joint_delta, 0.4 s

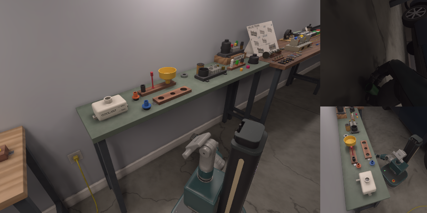R joints 29 56 -39 35 44 -100 92, 266 -624 21, -41 36 -84, -65 -76 -1, 20, tips 15 27 124, 24 63 126, 6 62 126, -10 41 58, -21 40 52. Torso joints 8. Base. Camera -144 574 1389, 53 -66 -54, -80 -59 -6

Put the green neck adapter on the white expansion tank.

R482526512550513474512485t500512497i499494498m500494498r500500499l500501499 B500500500
